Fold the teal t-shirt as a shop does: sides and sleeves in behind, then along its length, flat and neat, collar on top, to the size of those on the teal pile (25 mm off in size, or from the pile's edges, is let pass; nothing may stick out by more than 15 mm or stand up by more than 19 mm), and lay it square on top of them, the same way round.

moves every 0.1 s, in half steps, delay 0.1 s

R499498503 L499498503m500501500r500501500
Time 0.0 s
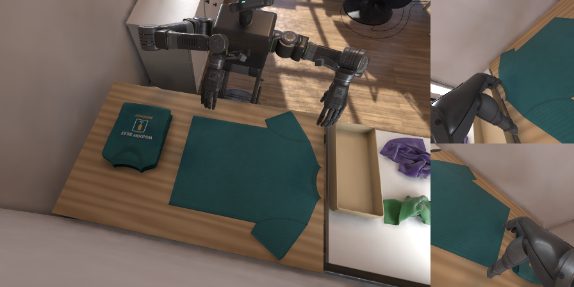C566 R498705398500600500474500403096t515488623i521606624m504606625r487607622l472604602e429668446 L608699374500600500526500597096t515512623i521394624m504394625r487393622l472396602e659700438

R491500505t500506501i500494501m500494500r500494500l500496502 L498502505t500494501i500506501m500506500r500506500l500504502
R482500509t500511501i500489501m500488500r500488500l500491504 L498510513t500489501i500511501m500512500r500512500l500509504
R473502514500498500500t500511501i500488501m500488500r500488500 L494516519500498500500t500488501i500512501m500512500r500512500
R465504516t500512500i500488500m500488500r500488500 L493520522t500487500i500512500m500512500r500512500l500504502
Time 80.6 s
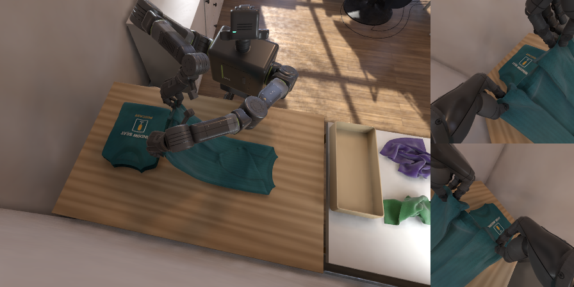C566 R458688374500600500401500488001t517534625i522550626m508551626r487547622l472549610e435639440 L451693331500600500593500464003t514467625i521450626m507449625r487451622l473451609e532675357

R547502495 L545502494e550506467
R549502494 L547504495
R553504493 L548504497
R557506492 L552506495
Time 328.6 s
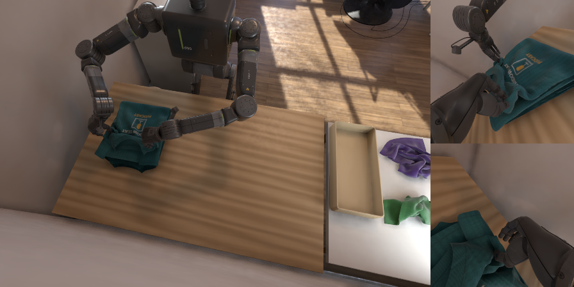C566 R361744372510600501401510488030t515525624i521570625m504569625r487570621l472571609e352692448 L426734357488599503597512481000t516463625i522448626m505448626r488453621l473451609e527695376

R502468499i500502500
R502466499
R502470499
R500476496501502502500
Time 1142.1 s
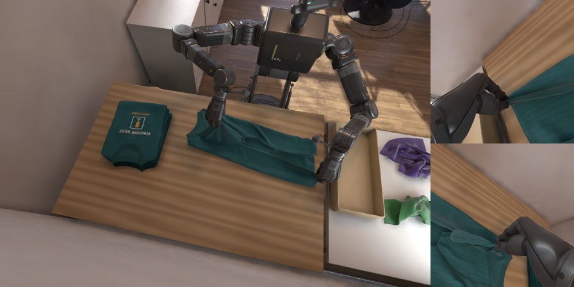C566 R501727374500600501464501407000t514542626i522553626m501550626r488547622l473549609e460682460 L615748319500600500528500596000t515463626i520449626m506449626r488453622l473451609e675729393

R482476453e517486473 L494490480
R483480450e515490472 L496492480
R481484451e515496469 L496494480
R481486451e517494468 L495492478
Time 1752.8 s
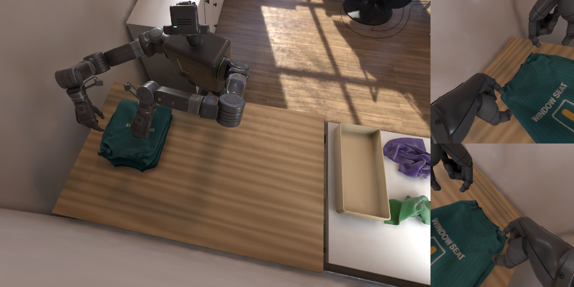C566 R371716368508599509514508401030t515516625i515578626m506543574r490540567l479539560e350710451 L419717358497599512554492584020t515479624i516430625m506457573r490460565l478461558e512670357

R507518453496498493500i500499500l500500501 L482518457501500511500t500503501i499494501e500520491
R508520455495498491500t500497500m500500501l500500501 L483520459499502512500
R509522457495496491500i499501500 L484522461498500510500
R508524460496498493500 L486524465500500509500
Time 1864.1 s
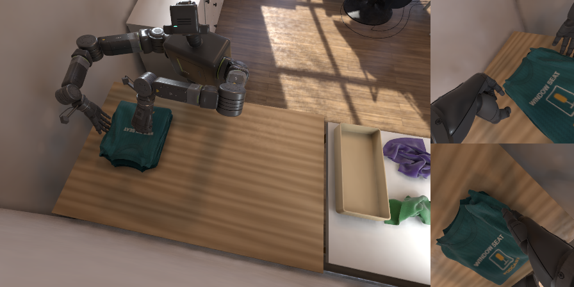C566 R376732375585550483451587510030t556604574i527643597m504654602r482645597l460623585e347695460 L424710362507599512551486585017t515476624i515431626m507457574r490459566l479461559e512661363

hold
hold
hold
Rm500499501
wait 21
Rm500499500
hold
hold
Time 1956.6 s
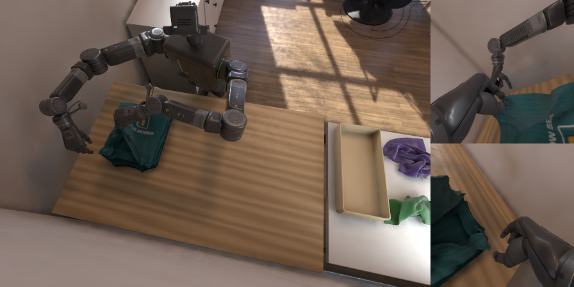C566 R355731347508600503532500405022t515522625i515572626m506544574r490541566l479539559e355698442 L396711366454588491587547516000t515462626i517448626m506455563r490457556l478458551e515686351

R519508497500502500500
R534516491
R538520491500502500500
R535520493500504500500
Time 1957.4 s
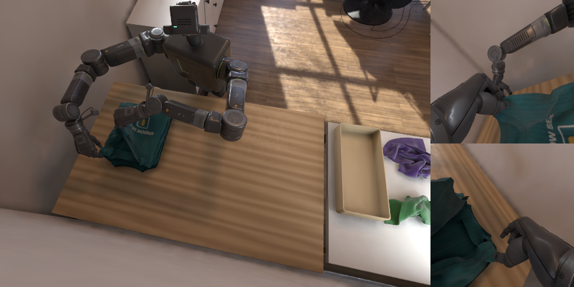C566 R364738344509600503529500404022t515522625i515572626m506544574r490541566l479539559e355700442 L396711366454588491587547516000t515462626i517448626m506455563r490457556l478458551e515686351

R504520500
R503520501
R503520501
R501520502
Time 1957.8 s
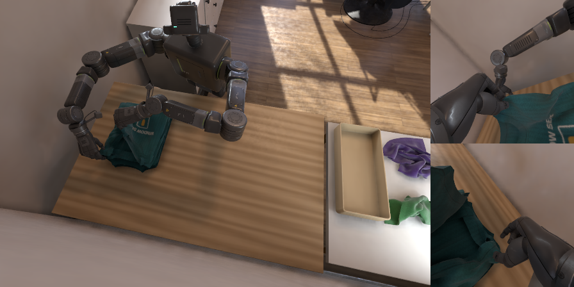C566 R365743344509600503529500404022t515522625i515572626m506544574r490541566l479539559e355702442 L396711366454588491587547517000t515462626i517448626m506455563r490457556l478458551e515686351

R501518502
R503516501
R503512501
R503510501
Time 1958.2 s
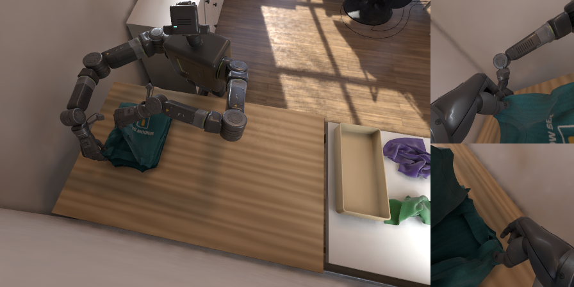C566 R365747344509600503529500404022t515522625i515572626m506544574r490541566l479539559e355705442 L396711366454588491587547516000t515462626i517448626m506455563r490457556l478458551e515686351

R503504501
R504500500
R511500499
R515500499
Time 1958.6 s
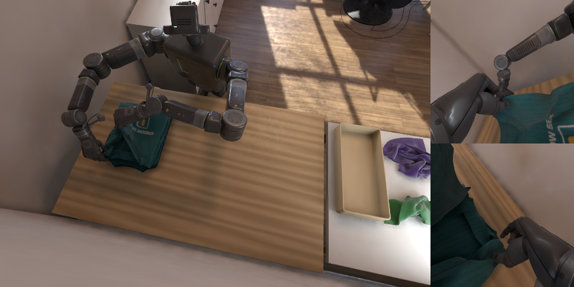C566 R365749343509600503529500404022t515521625i515572626m506544574r490541566l479539559e355705442 L396711366454588491587547516000t515462626i517448626m506455563r490457556l478458551e515686351

R520500496
R523500497
R525500496
R522500495t502501499e504494495
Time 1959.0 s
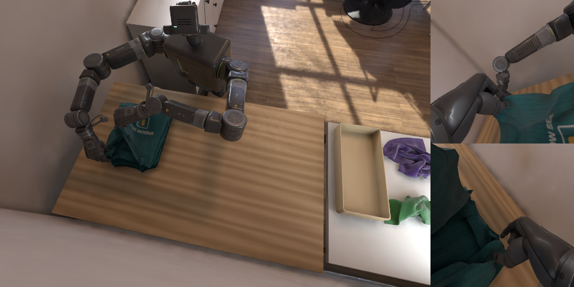C566 R369749343509600503529500404023t514520625i515572626m506544574r490541566l479539559e355705441 L396711366454588491587547516000t515462626i517448626m506455563r490457556l478458551e515686351

R520500496
R519498497
R514498497t503502500
R509496500
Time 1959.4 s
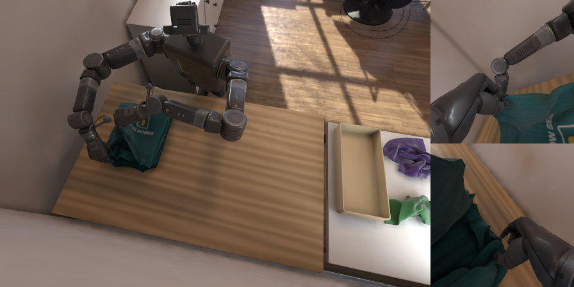C566 R372749342508600503529501404023t514520624i515572626m506544574r490541566l479539559e356704440 L396711366454588491587547517000t515462626i517448626m506455563r490457556l478458551e515686351

R503488501
R501478502t502502500
R501470502t501501501
R499466503t499500501
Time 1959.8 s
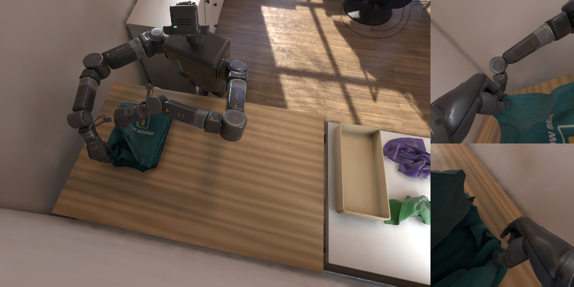C566 R373746341509600503529500404021t517522624i515572626m506544574r490541566l479539559e356703440 L396711366454588491587547517000t515462626i517448626m506455563r490457556l478458551e515686351

R498466501t498499500
R499466503
R494470506
R484470508
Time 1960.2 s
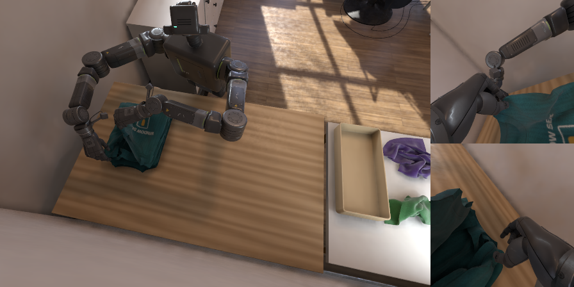C566 R372740342509600503529500404022t515522624i515572626m506544574r490541566l479539559e356701440 L396711366454588491587547516000t515462626i517448626m506455563r490457556l478458551e515686351

R475472513
R467472515
R462474518
R464474517
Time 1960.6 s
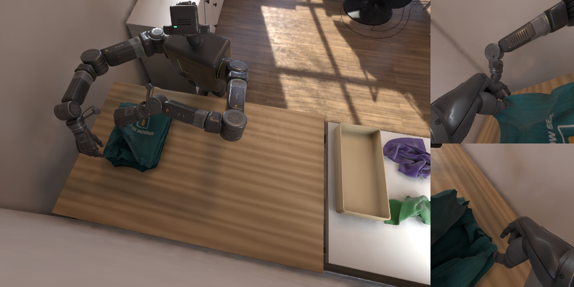C566 R366734344509600503529500404022t515521624i515572626m506544574r490541566l479539559e355699442 L396711366454588491587547516000t515462626i517448626m506455563r490457556l478458551e515686351

R477482512e498488505
R494492506
hold
hold
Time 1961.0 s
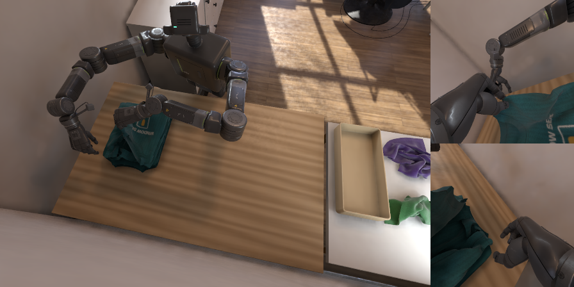C566 R362731346509600503529500404022t515521624i515572626m506544574r490541566l479539559e355697443 L396711366454588491587547517000t515462626i517448626m506455563r490457556l478458551e515686351

hold
hold
R501500502
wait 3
R520500494
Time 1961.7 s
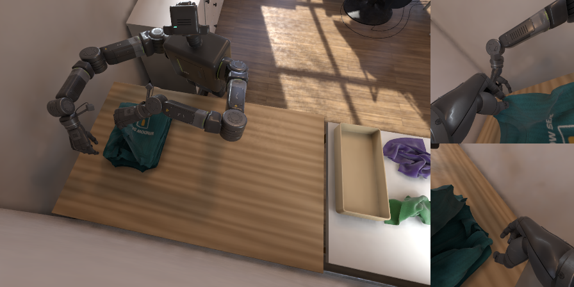C566 R361732346509600503529500404022t515521624i515572626m506544574r490541566l479539559e355697443 L396711366454588491587547516000t515462626i517448626m506455563r490457556l478458551e515686351

R536504488
R542508485
R540510486
R536510488
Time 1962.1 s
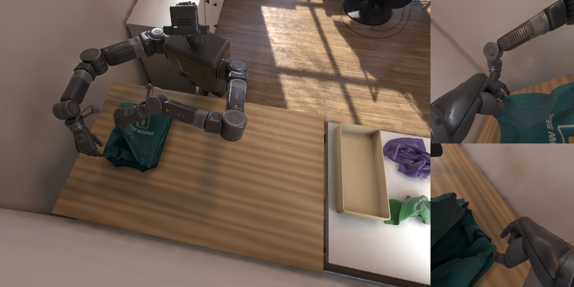C566 R368733343509600503529500404022t515521624i515572626m506544574r490541566l479539559e356697441 L396711366454588491587547517000t515462626i517448626m506455563r490457556l478458551e515686351

R533510489
R526512493
R522514495
R516514496
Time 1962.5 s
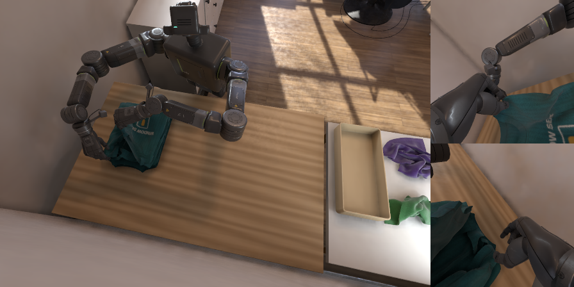C566 R374737341509600503529500404022t515521624i515572626m506544574r490541566l479539559e357699439 L396711366454588491587547516000t515462626i517448626m506455563r490457556l478458551e515686351

R512516498
R507520501
R505522502
R503526501e500508500
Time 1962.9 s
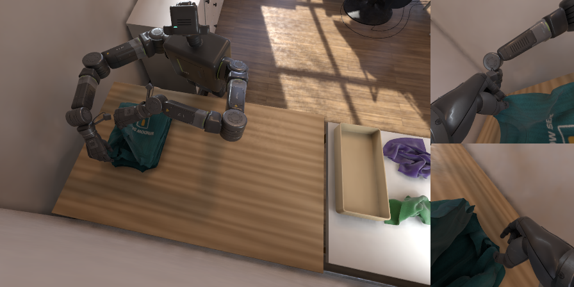C566 R376741340509600503529500404022t515521624i515572626m506544574r490541566l479539559e357701439 L396711366454588491587547516000t515462626i517448626m506455563r490457556l478458551e515686351

R503528501
R503528501
R504524503
R503516501
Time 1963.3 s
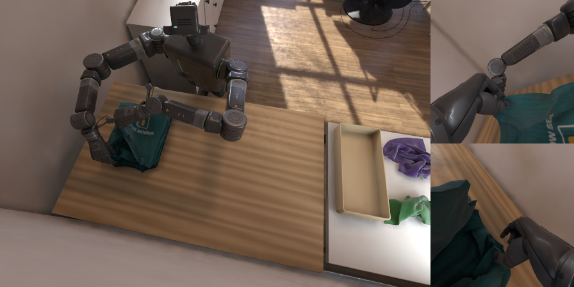C566 R376748340509600503529500404022t515521624i515572626m506544574r490541566l479539559e357703439 L396711366454588491587547516000t515462626i517448626m506455563r490457556l478458551e515686351

R501508502
R498504501
R495504503
R490502503
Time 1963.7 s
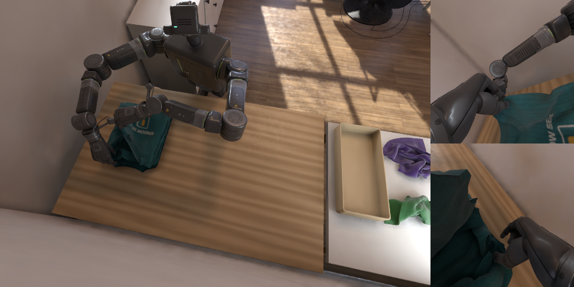C566 R376749340509600503529500404022t516521624i515572626m506544574r490541566l479539559e357704439 L396711366454588491587547516000t515462626i517448626m506455563r490457556l478458551e515686351

R486502503t499500501
R486502503
R487502505t497499501
R487502505
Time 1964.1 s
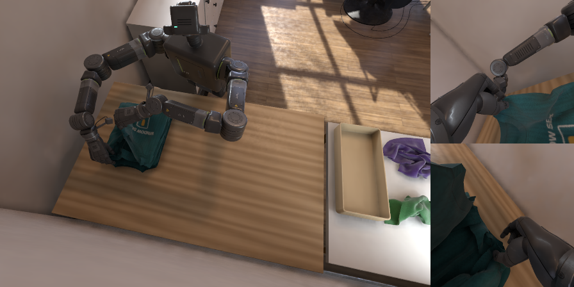C566 R374749340509600503529500404020t518523625i515572626m506544574r490541566l479539559e357705439 L396711366454588491587547517000t515462626i517448626m506455563r490457556l478458551e515686351

R488500504t496497500
R491496505t495496500
R494488506
R496478505
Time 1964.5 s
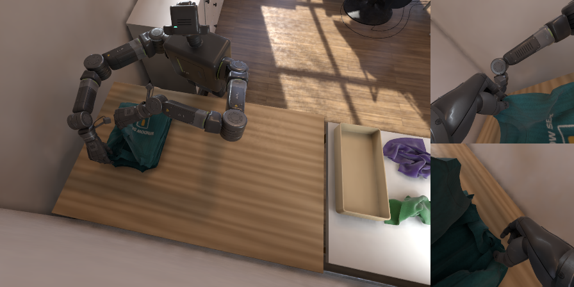C566 R372749341509600503529500404021t515522625i515572626m506544574r490541566l479539559e356705439 L396711365454588491587547517000t515462626i517448626m506455563r490457556l478458551e515686351

R497468504t498498500
R500462504t501500500
R500462504t502501500
R502476504
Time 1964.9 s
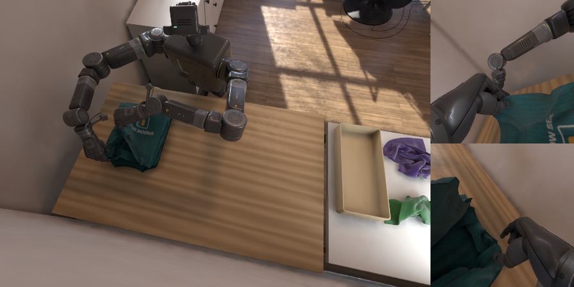C566 R371742342509600503529500404023t513520625i515572626m506544574r490541566l479539559e356702440 L396711366454588491587547516000t515462626i517448626m506455563r490457556l478458551e515686351

hold
hold
hold
R501494522493500499500e483498527
R498492544487502498500
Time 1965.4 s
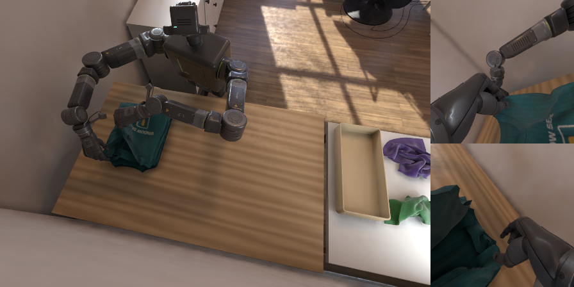C566 R371741342509600503529500404023t514521625i515572626m506544574r490541566l479539559e356701440 L396711366454588491587547517000t515462626i517448626m506455563r490457556l478458551e515686351

R496490552486502496500
R497494547486500494500
R498498535486500494500
R500500525486502496500
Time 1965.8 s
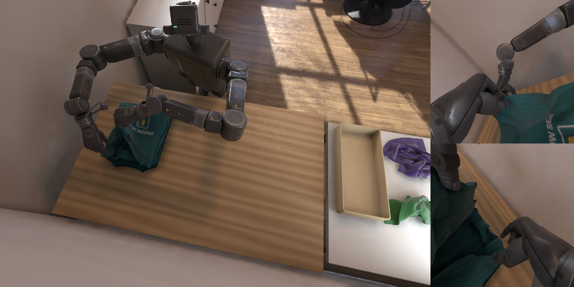C566 R370739351511599493528490404022t514521625i515572626m506544574r490541566l479539559e349703453 L396711366454588491587547516000t515462626i517448626m506455563r490457556l478458551e515686351

R502502512492502498500
R503506505
R504514503
R504522503
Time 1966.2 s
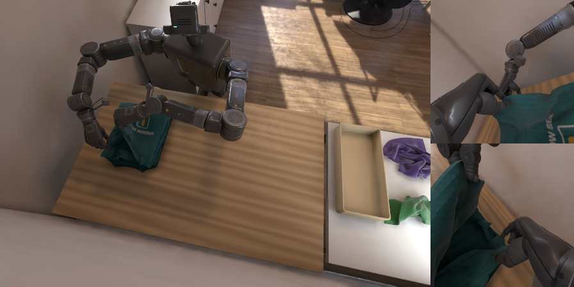C566 R370740354513598486526483405022t514521625i515572626m506544574r490541566l479539559e347705460 L396711366454588491587547517000t515462626i517448626m506455563r490457556l478458551e515686351

R504526503
R504526503
R503520501498500501500
R503512501
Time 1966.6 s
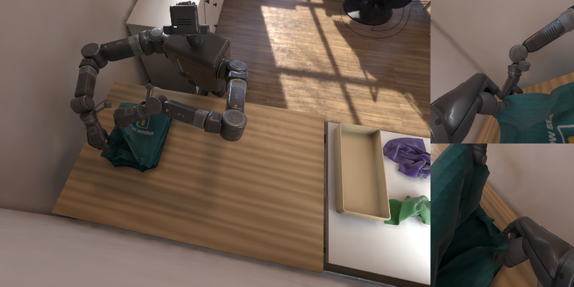C566 R370747354513598486527483405023t514521625i515572626m506544574r490541566l479539559e347708460 L396711366454588491587547517000t515462626i517448626m506455563r490457556l478458551e515686351

R501500502
R501488502
R502478499t501501500e501486497
R502468499
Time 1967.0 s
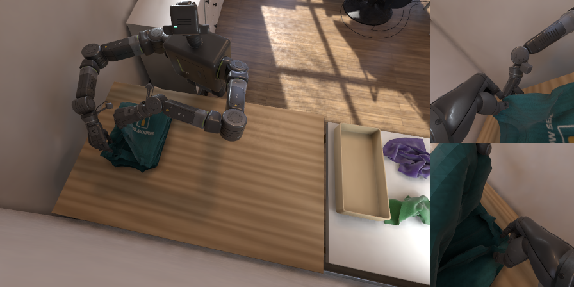C566 R370747354513598486527483405022t515521625i515572626m506544574r490541566l479539559e347708460 L396711366454588491587547516000t515462626i517448626m506455563r490457556l478458551e515686351

R501464502
R502466504
R496468502503496501500
R492470502508494502500
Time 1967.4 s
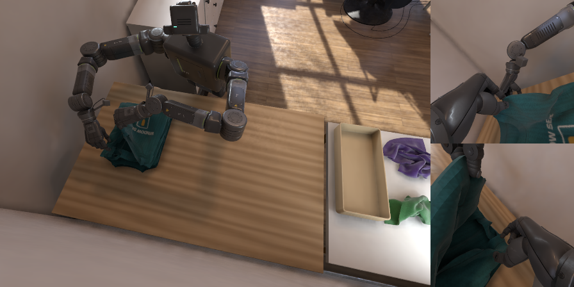C566 R370740354513598486527483405022t515522625i515572626m506544574r490541566l479539559e347705460 L396711366454588491587547516000t515462626i517448626m506455563r490457556l478458551e515686351

R482472505508492502500
R473476510508492502500
R463476511509492504500
R456474512509492504500
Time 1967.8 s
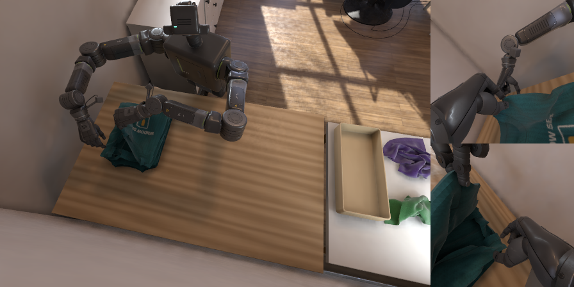C566 R365735355512599492532489406022t515522625i515572626m506544574r490541566l479539559e347702458 L396711366454588491587547517000t515462626i517448626m506455563r490457556l478458551e515686351

R451474515509492504500
R451478515508492502500
R471486509505496502500
R493494504
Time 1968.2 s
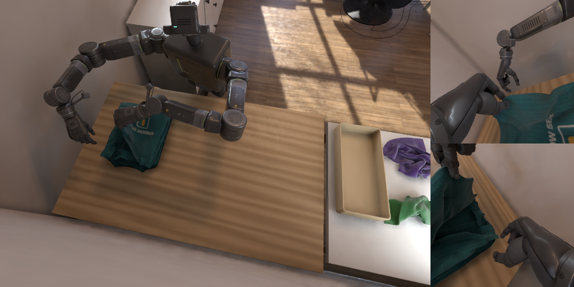C566 R354730359510599500538496408022t515522625i515572626m506544574r490541566l479539559e349700454 L396711366454588491587547516000t515462626i517448626m506455563r490457556l478458551e515686351

hold
hold
R495492512501498502500e499490503
R490486523503496501500
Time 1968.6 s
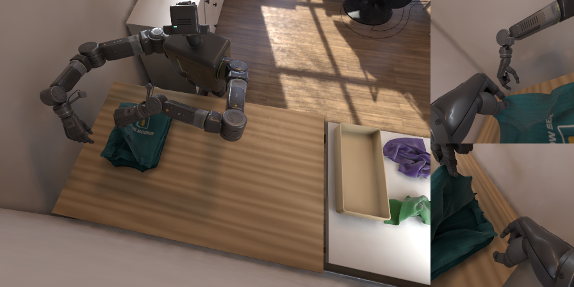C566 R353730359510600500538497408021t515522625i515572626m506544574r490541566l479539559e349700454 L396711366454588491587547516000t515462626i517448626m506455563r490457556l478458551e515686351

R486482533502496499500
R485480540502496499500
R481480546503494501500
R483478550503494501500
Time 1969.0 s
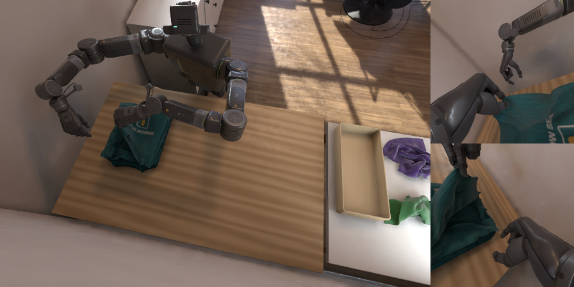C566 R349727366510600502541498409021t515522625i515572626m506544574r490541566l479539559e347698459 L396711366454588491587547516000t515462626i517448626m506455563r490457556l478458551e515686351

R487482552503494501500
R489484556503494501500
R491484557502494499500
R493486556502496499500
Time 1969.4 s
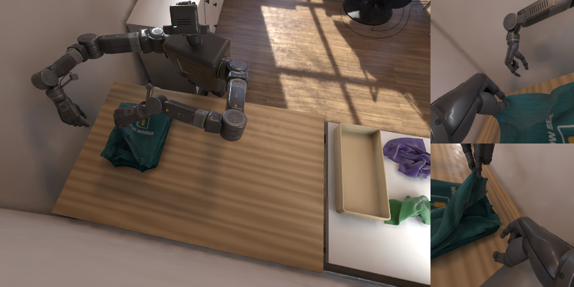C566 R346723378509599504545500411021t515522625i515572626m506544574r490541566l479539559e345698467 L396711366454588491587547516000t515462626i517448626m506455563r490457556l478458551e515686351

R496490552
R500490547500498500500e495496541
R502492542500496500500
R503494535
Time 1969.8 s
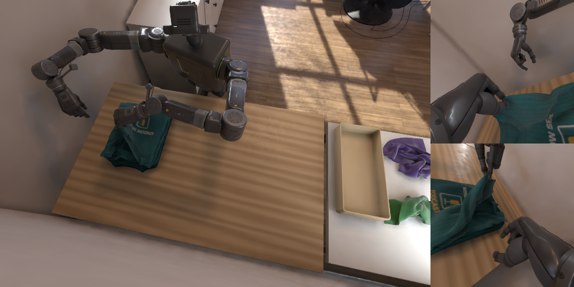C566 R345721389509599505547500412021t515522625i515572626m506544574r490541566l479539559e344698476 L396711366454588491587547516000t515462626i517448626m506455563r490457556l478458551e515686351

R503496519
hold
R503498501
hold
L500498500
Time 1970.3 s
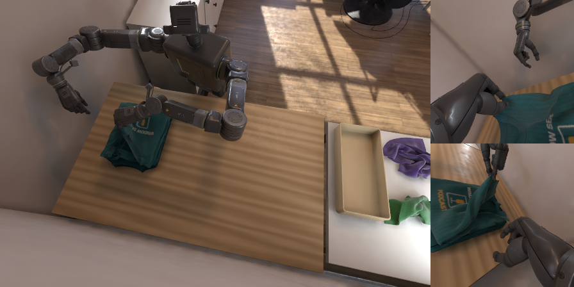C566 R345721392509599505548500412021t515522625i515572626m506544574r490541566l479539559e343698480 L396711366454588491587547517000t515462626i517448626m506455563r490457556l478458551e515686351

L489500497501500497500
L480504492502502495500
L474504489501502493500
L473506487501502493500
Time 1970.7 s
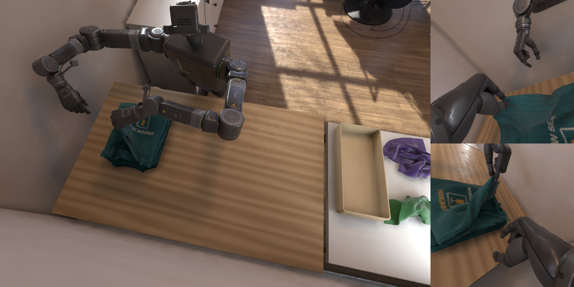C566 R345721392509599505548500412021t515522625i515572626m506544574r490541566l479539559e343698480 L393712364456590492588544516000t515462626i517448626m506455563r490457556l478458551e513685351

L474508489502502495500
L476510488500502496500e470496507
L476510488500502496500
L476508488502502495500
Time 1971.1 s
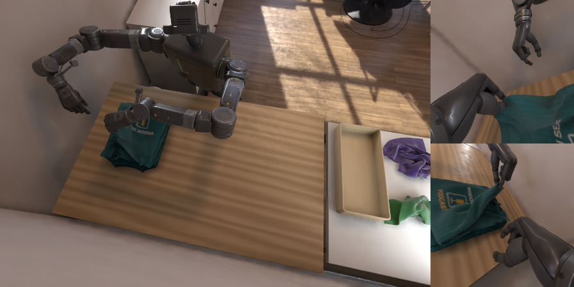C566 R345721392509599505548500412021t515522625i515572626m506544574r490541566l479539559e343698480 L386714361460592493590540515000t515462626i517448626m506455563r490457556l478458551e506685353

L476512488502502495500
L478512489500502496500
L478514489500502496500
L478516489500502496500
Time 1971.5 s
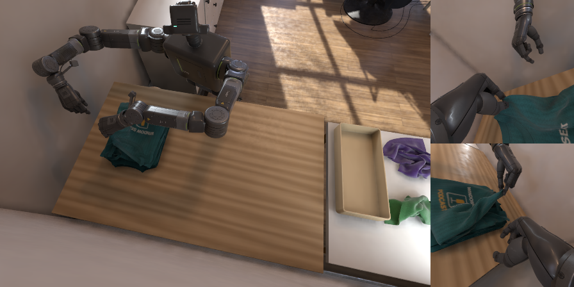C566 R345721392509599505548500412021t515522625i515572626m506544574r490541566l479539559e343698480 L381717359464593495592536514000t515462626i517448626m506455563r490457556l478458551e500686354

L478518489500502496500
L480518488500502496500
L480518488500502496500
L479520486501502497500
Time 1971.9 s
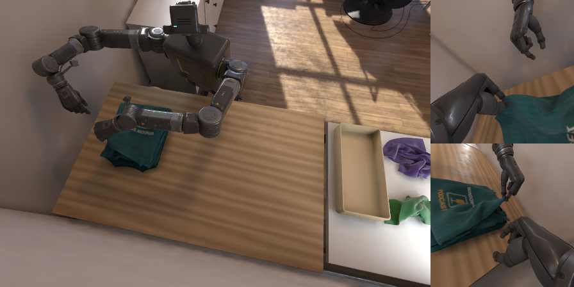C566 R345721392509599505548500412021t515522625i515572626m506544574r490541566l479539559e343698480 L375722356468595496594532512000t515462626i517448626m506455563r490457556l478458551e492689356

L477520487501500497500
L478522489
L478522489499498498500
L477524487499498498500
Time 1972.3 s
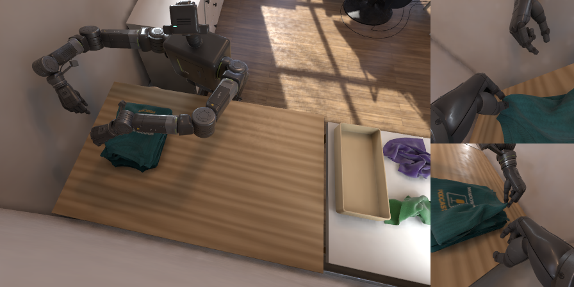C566 R345721392509599505548500412021t515522625i515572626m506544574r490541566l479539559e343698481 L370727353470595496595530512000t515462626i517448626m506455563r490457556l478458551e487692357

L479526486
L480526488499498498500
L483526489501496497500
L485524490e472512515
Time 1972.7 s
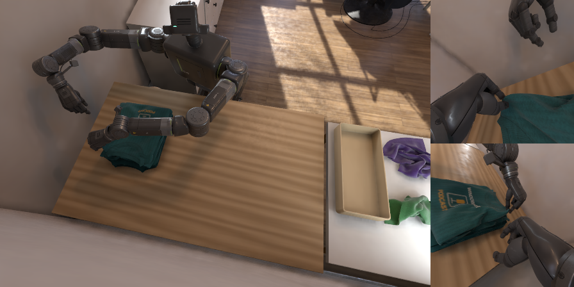C566 R345721392509599505548500412021t515522625i515572626m506544574r490541566l479539559e343698481 L365733350472596496595528513000t515462626i517448626m506455563r490457556l478458551e481697360

L488522490500496500500
L491522491
L492524493
L494522492498496501500
